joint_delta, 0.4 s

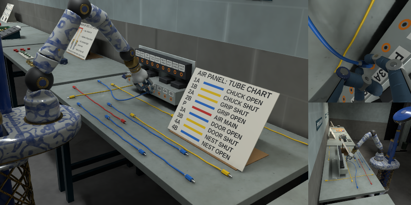R joints 3 28 7 111 -19 12 19, 614 21 74, 49 1 -87, 87 1 49, 29, tips 0 29 102, 17 9 147, -17 9 146. Torso joints 522. Base. Camera -276 -1269 609, 55 76 -36, 81 -58 2

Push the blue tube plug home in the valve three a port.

R471489467529491465521499t500500500i500500499m500500500 B500500500
